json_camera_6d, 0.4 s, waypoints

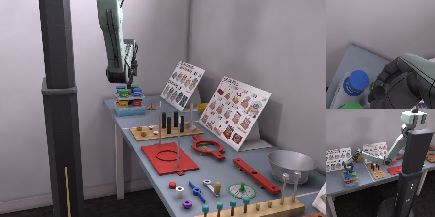R -210 -166 1923, -2 96 29, 2 -29 96, 29, tips 19 31 149, 31 79 150, 8 79 150, -13 51 68. Base. Camera 600, 2 -96 -29
{"arm": {"position": [-0.210, -0.166, 1.923], "rotation": [-0.999, -0.030, 0.015, 0.023, -0.287, 0.958], "gripper": 0.029, "thumb": [0.019, 0.031, 0.149], "index": [0.031, 0.079, 0.150], "middle": [0.008, 0.079, 0.150], "ring": [-0.013, 0.051, 0.068]}, "base": [0.000, 0.000, 0.000]}

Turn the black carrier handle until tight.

{"arm": {"position": [-0.210, -0.166, 1.923], "rotation": [-0.846, -0.169, 0.506, 0.533, -0.234, 0.813], "gripper": 0.015, "thumb": [0.022, 0.046, 0.145], "index": [0.030, 0.071, 0.148], "middle": [0.008, 0.072, 0.148], "ring": [-0.013, 0.051, 0.068]}, "base": [0.000, 0.000, -0.001]}
